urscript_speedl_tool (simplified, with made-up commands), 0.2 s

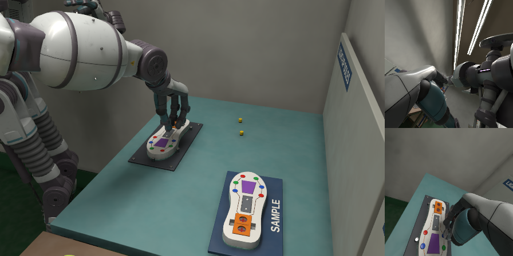R -53 443 837, 1 100 1, 60 -1 80, 8, tips 22 44 153, 34 71 155, 9 73 154. L -438 180 1163, -78 0 -63, -52 57 64, 119, tips 21 13 152, 30 -130 154, 6 -130 154. Base. Camera 525, 1 48 88, 100 -1 0

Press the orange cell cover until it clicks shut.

right: speedl(in_tool([0.113, 0.183, 0.025, 0.03, -0.04, 0.36]), a=5)
right: rq_move(252)
right: set_thumb([0.000, 0.007, 0.000])
right: set_index([0.000, -0.012, 0.000])
right: set_middle([0.000, -0.006, 0.000])
left: speedl(in_tool([0.000, 0.000, 0.000, 0.00, 0.00, 0.00]), a=5)
left: rq_move(0)
left: set_thumb([0.000, 0.000, 0.000])
left: set_index([0.000, 0.000, 0.000])
left: set_middle([0.000, 0.000, 0.000])
set_base([0.000, 0.000, 0.00])
